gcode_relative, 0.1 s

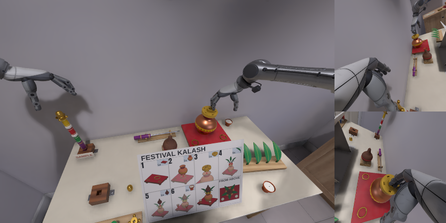R 642 -351 970, -6 -16 -99, 45 87 -17, 89, tips 10 -1 134, 25 103 135, 7 105 135, -11 103 131. L 579 393 1111, 0 -11 -99, -72 69 -7, 104, tips 9 10 133, 25 -112 135, 6 -113 135, -11 -113 131. Base. Head -4 41. Camera 139 -6 1401, 76 -6 -65, -8 -100 0

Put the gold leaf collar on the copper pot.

T1 G91 G1 X-12.0 Y-21.6 Z-7.4 A-3.3 B1.9 C-5.9 S70.9
T1 M100 (thumb) 0.0 2.7 0.0
T1 M100 (index) 0.0 -3.3 -0.4
T1 M100 (middle) 0.0 -3.6 -0.1
T1 M100 (ring) 0.0 -3.6 0.0
T2 G91 G1 X-0.8 Y0.6 Z0.1
